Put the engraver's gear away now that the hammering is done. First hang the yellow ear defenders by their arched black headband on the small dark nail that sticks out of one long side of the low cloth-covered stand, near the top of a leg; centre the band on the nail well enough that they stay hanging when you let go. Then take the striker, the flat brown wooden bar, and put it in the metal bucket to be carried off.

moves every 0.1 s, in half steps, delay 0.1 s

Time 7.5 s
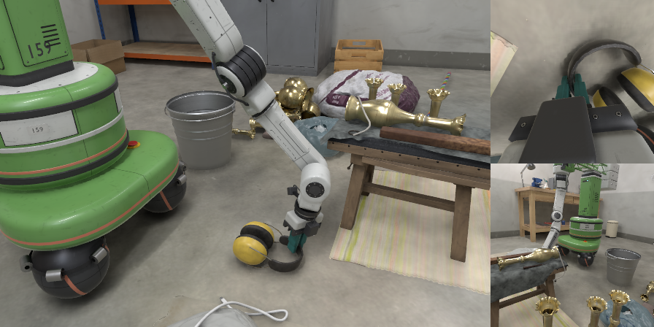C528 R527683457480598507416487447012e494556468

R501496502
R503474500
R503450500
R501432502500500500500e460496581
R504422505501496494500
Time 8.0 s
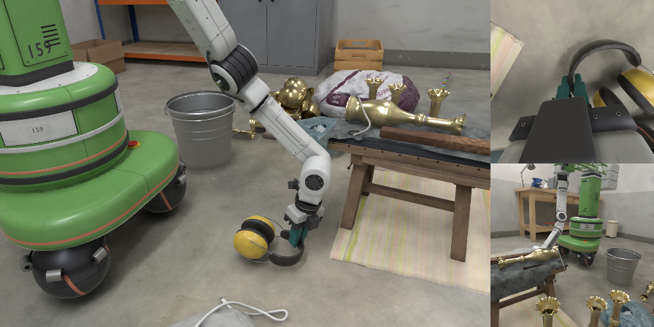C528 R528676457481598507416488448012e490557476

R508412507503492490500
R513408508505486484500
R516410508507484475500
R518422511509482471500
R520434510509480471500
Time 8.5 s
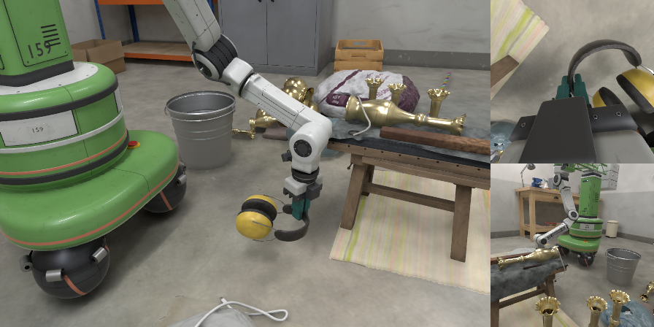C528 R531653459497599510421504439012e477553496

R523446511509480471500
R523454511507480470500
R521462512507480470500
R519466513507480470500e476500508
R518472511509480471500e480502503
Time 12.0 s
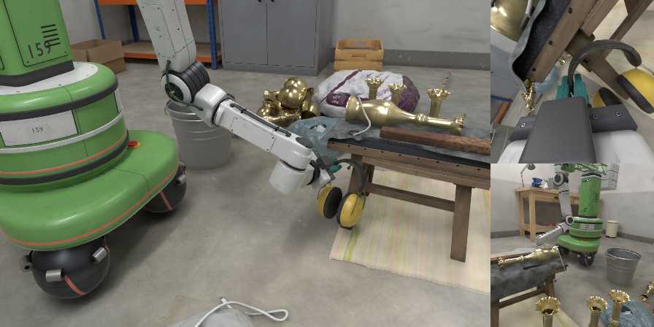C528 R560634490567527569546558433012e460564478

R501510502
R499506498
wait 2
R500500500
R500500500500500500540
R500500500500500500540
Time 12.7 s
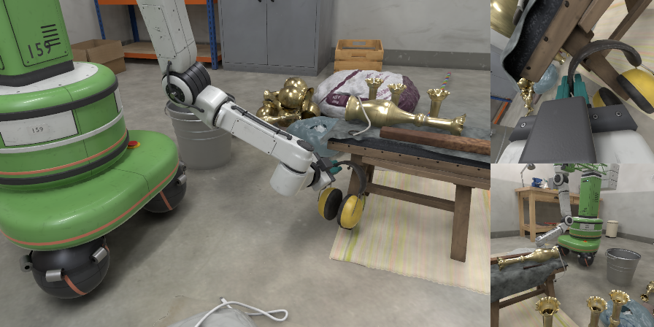C528 R560635490567527569546558433012e460565476

R500500500498500501540
R500500500498500501540
R500500500500500500540
R500500500500500500534
hold
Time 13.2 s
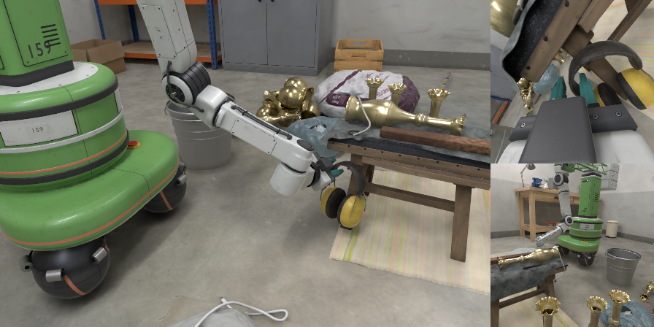C528 R560636490567527569546558432033e460565476

hold
hold
hold
R498498497
R479494478
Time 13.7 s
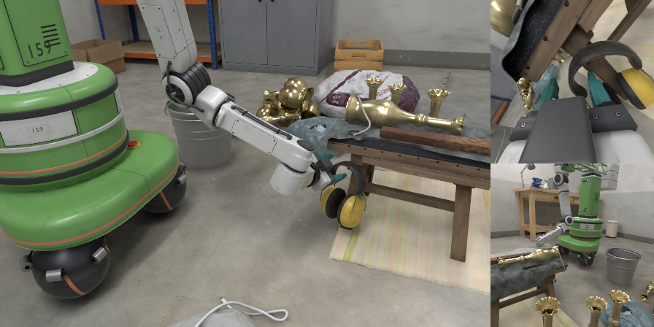C528 R560636490567528569546557432058e460565476

R460486455
R457468445496504505500
R465446446491510512500e477480567
R484426465487516519500e478468585
R505412479483520525500e481462586
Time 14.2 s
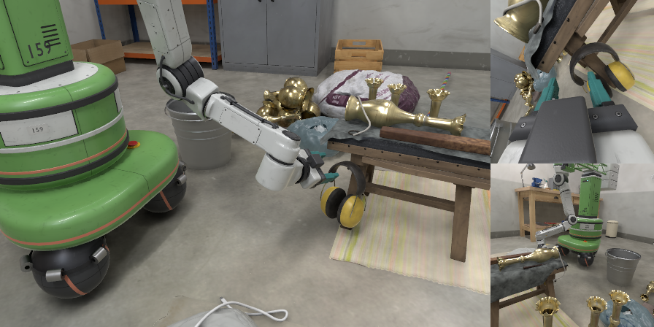C528 R552627478569534564539557428058e455563484

R515404487481520524500e488460578
R518402487481522524500e497460570
R521406487481522524500e504462559
R524410489481522524500e514466549
R533418491481524524500e528470541
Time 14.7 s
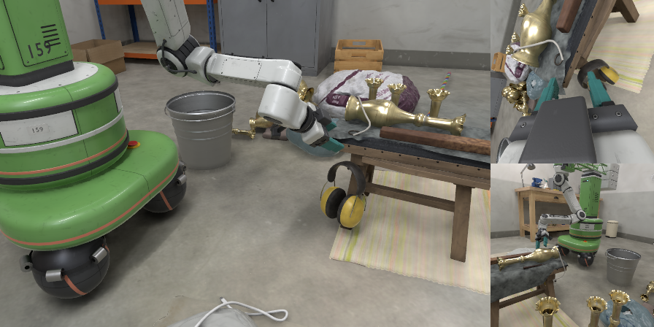C528 R555603475568559543512549414058e453552504

R541426492482524526500e540470535
R551436495481522524500e556470529
R558446497481522524500
R567456500481522524500
R577464500481522524500
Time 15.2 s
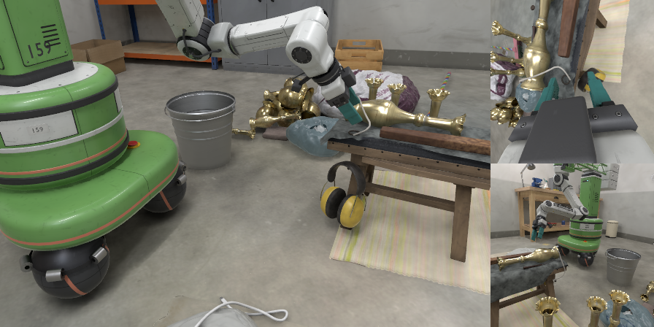C528 R568586473558580518484533407058e465545513

R587476503481522524500
R592484507481522524500
R595490507481522521500
R593492508481520521500
R580494508484518519500
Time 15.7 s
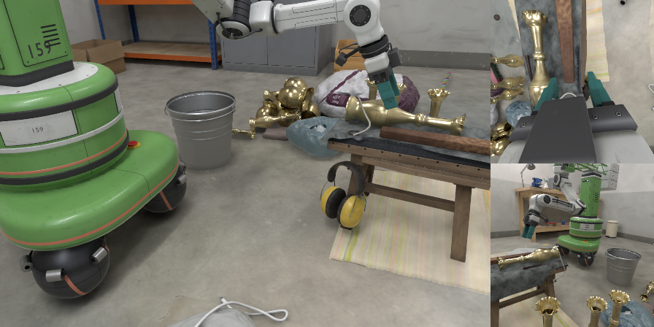C528 R591581475540592493460511409058e490532515

R564494505488514514500
R535498504493508508500
hold
hold
hold
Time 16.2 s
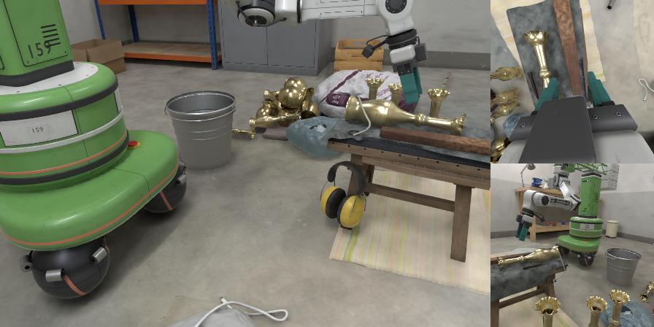C528 R602580476530594483452499412058e506524510

hold
hold
hold
R498502501
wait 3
R511528495
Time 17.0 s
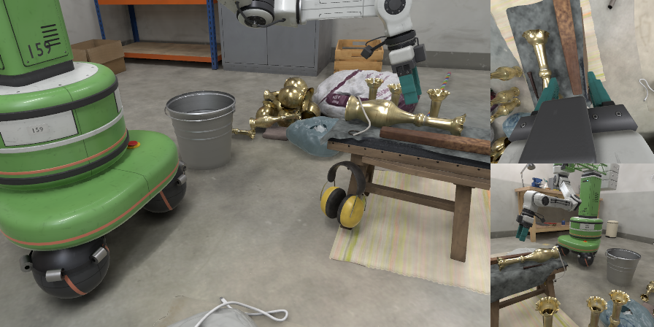C528 R602581476530594483452500412058e505525510

R523558488
R529576481
R530578483
R524572485
R519558489
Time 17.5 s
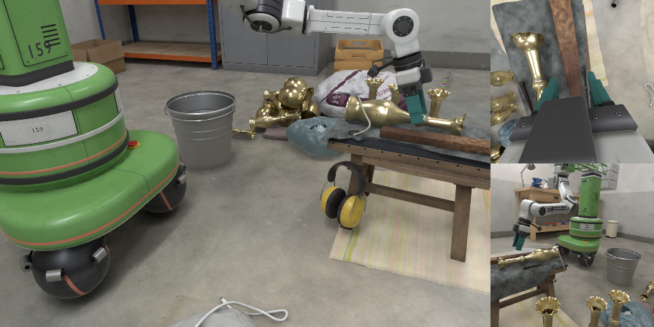C528 R607595473530594483452499412058e510527502

R514544492
R511534492
R508518497
hold
hold
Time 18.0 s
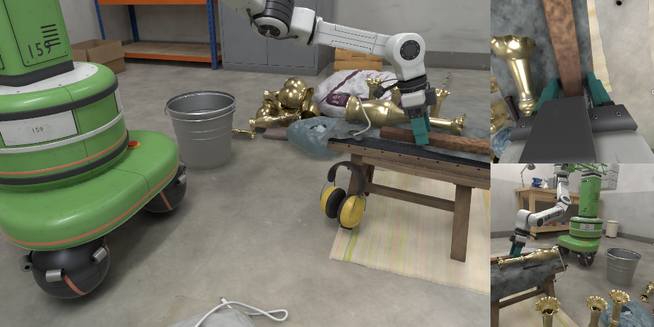C528 R611606471530594483452500412058e515529495

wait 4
R500498497
hold
hold
hold
R483498510
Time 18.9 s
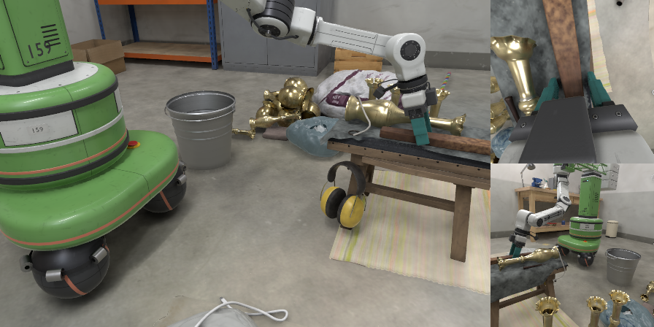C528 R611606470530594483452500412058e515529495

R469498518500498500500
R473500515
hold
hold
hold
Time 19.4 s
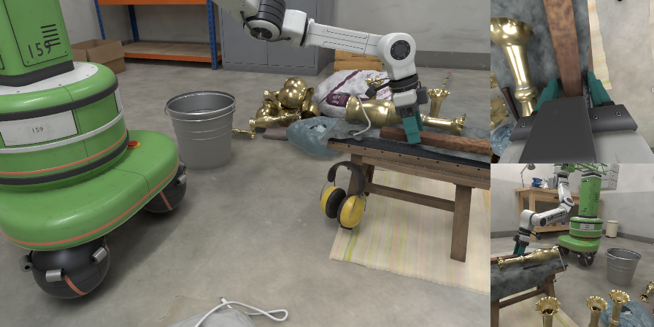C528 R607606473530594484453500412058e510531499

R500498500500500500460
R500498500500500500460
R500500500500500500460
R500500500500500500460
R500500500500500500460
R500498500500500500463
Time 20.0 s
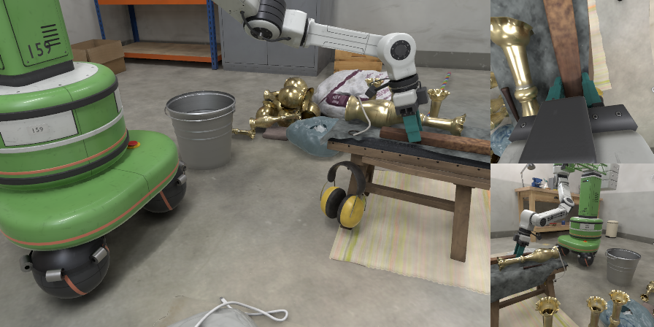C528 R607606473530594484453500412037e510531499

hold
hold
R500480500
R498448501
R496414505
R494394505e490474537
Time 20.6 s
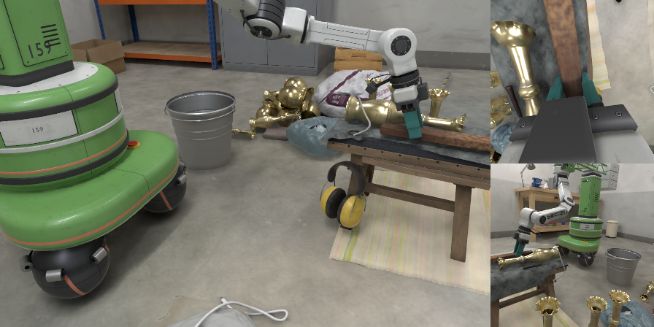C528 R607601473530594484453500412037e510529501

R486388511500502500500e486476538
R473390520e476488535
R454404536501502502500e462496540
R436422552502504503500e447510536
R423444564505506504500e437514539
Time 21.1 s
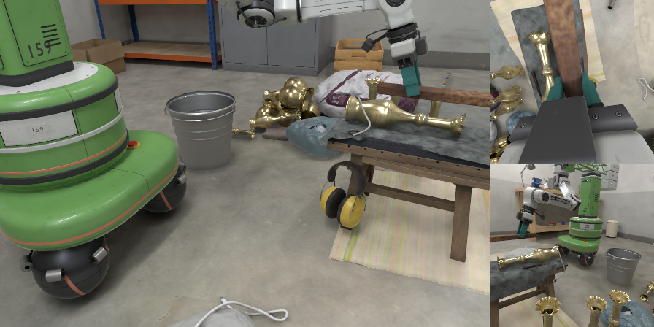C528 R600574477530594485452501412037e504525511

R414462568505506504500e428512541
R411476571505506504500
R410480574504506505500
R407484573505506506500
R409484575506506505500
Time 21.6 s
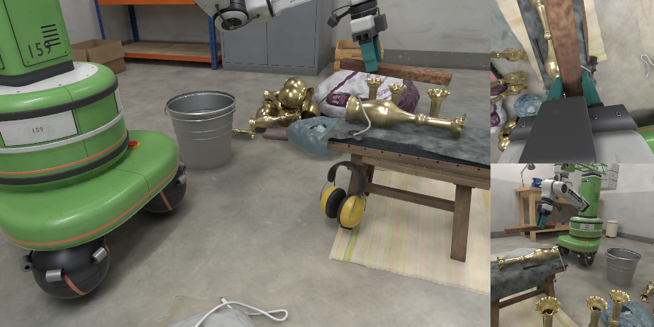C528 R578565495526596488448503415037e485527522

R409486575506506505500e419500528
R407488576508508507500e421498524
R407492576509510508500e421494521
R408494578509510508500
R408498578509512508500
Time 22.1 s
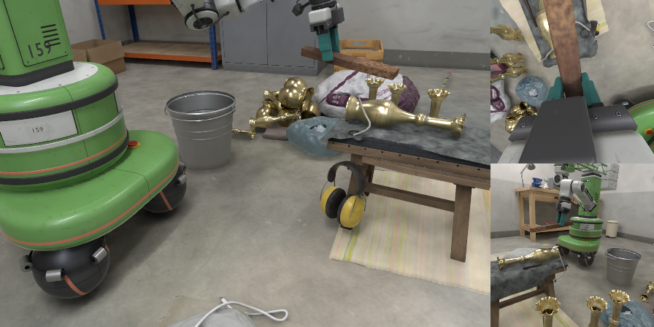C528 R554562515520598493442506419037e463526529

R409502579512512509500
R409504579513512511500
R411506578513514511500
R412508580515514511500e430486499
R412512580515516511500e438506486
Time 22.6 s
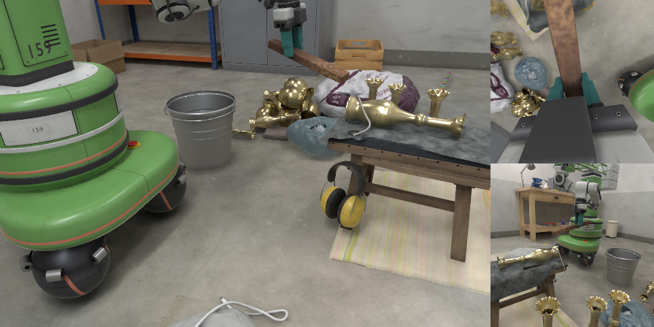C528 R530563535511599501432508427037e443521532

R412512580515516511500e438504486
R412512580517516513500e437492489
R412512580517516513500e443500483
R413512581517516513500e446506477
R413512581515514511500e451512474
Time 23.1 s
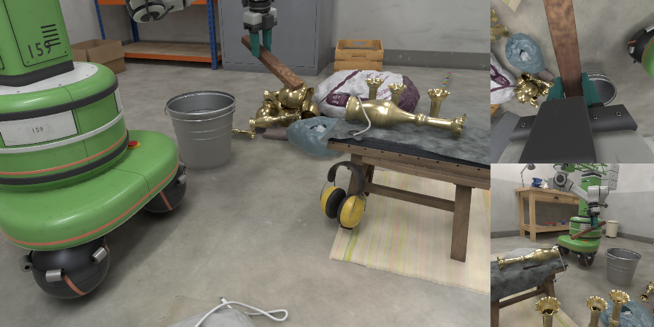C528 R507566556501599516421510440037e426521529

R413510581515514511500e452508476
R412512580515516511500e457514472
R412512580517516513500e462520468
R414512578517516513500e468522467
R415512580517516513500e474522467
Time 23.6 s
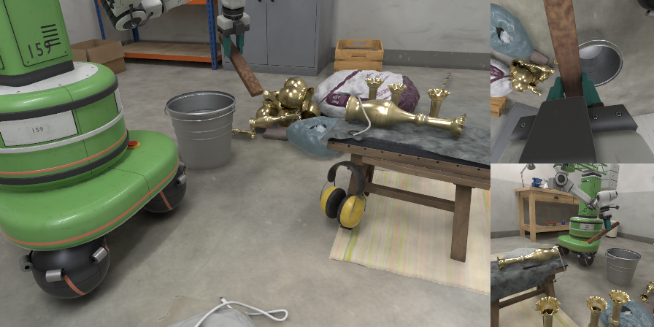C528 R483570578493595530412509453037e414525521

R415512580515516511500e473514473
R415510580515516511500e478516474
R415510580517516513500e479510478
R418510578515516511500e477496485
R425508570514514509500e475488493
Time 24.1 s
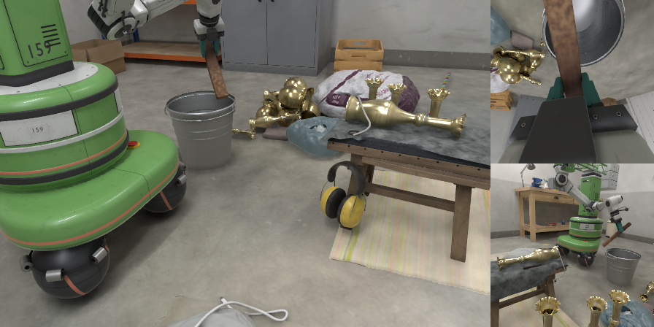C528 R461573599488589545405504468037e408529514

R438506558513512508500e480488497
R460504540509508506500
R481500519
hold
hold
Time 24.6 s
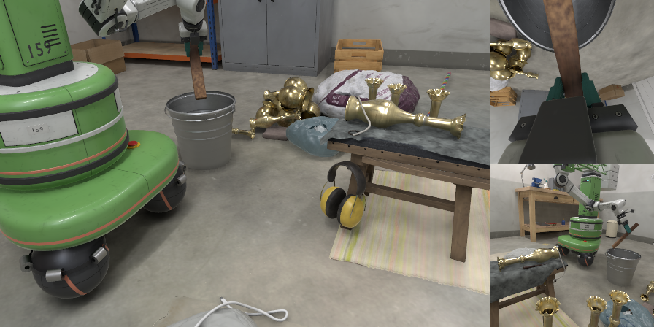C528 R447575612487584553403500477037e404526514

hold
hold
R503534500
R503570500
R502596499e524538485
R499604498e531540485
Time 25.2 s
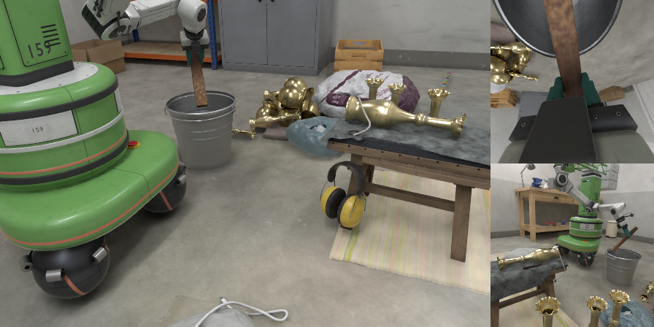C528 R447585612487584553403500477037e406528513

R500614497e534536490
R502614499e538530494
R502614499e543528501
R502612499e549522506
R502610499e557516513
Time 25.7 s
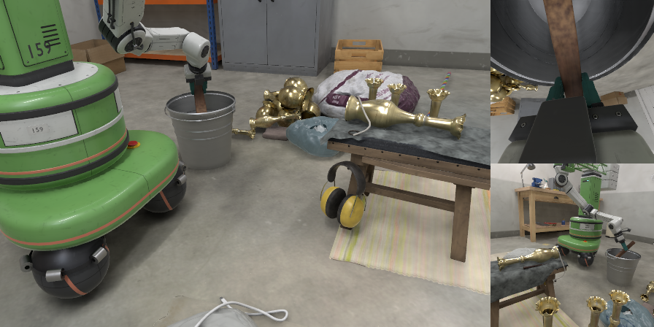C528 R447615612487584553403500477037e415537511

R502606499
R500592500
R500570500
R500538500
hold
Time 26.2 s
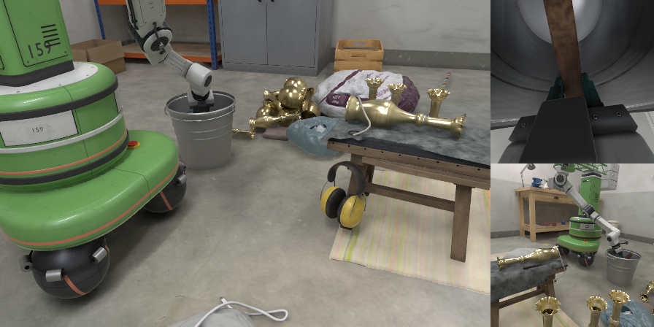C528 R447639612487584553403500477037e432539517

hold
hold
R500500500
R500508500e498514497
R500524500e495530496
R499536498e495540496
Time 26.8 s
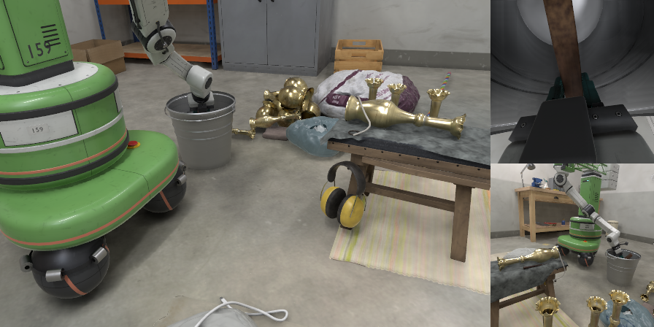C528 R447640612487583554403500477037e435539518

R500534500e497536500
R502522499e500524500
hold
hold
hold
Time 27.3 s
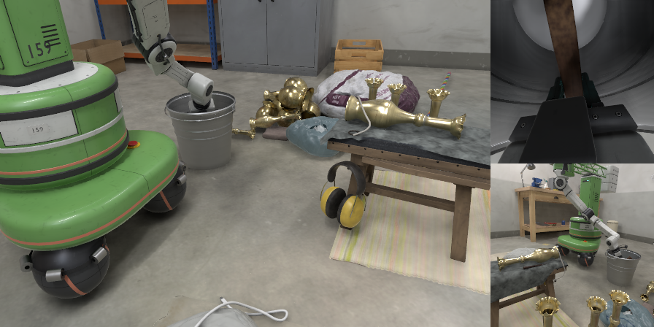C528 R447647612487583554403500477037e434547518

R500504497
hold
R500504497500500500529
hold
hold
hold
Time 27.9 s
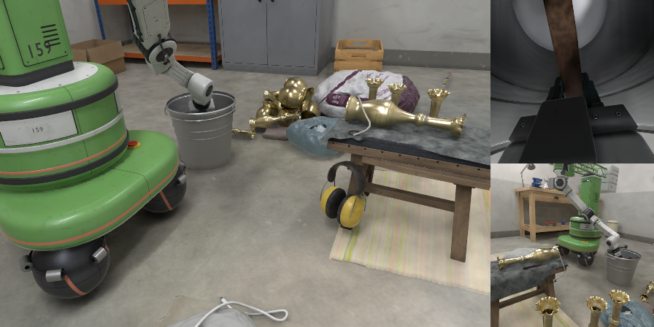C528 R447647612487583554403500477037e434546518

hold
hold
hold
hold
R500486500
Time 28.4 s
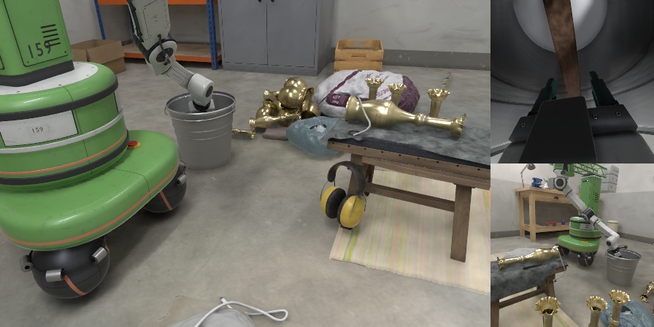C528 R447647612487583554403500477066e435547518

R500458500
R498428501
R498408501
R500400500e437492479
R500398500e447488485
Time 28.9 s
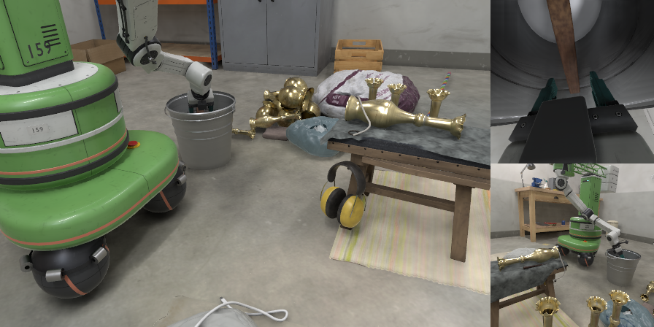C528 R447634612487583554403500477066e422547513

R498398501e457482492
R498400501e462478498
R501410502e470476503
R501426502e476480505
R500446503
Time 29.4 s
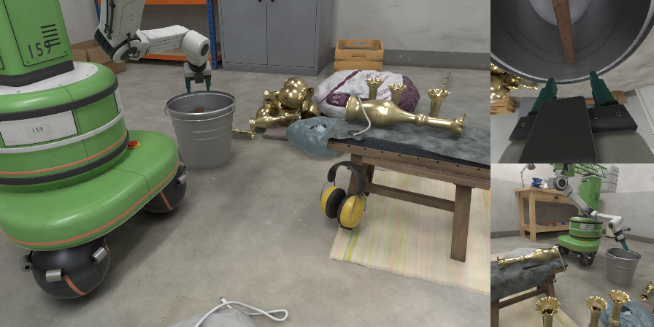C528 R447608612487583554403500477066e411542511

R500474500
hold
hold
hold
hold
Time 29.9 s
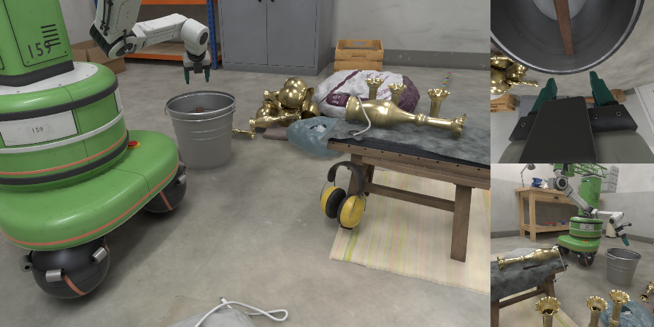C528 R447601612487583554403500477066e408540512

hold
hold
hold
hold
hold
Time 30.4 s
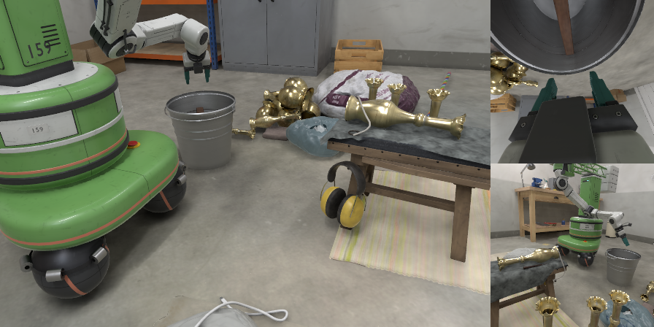C528 R447601612487583554403500477066e409540512

done
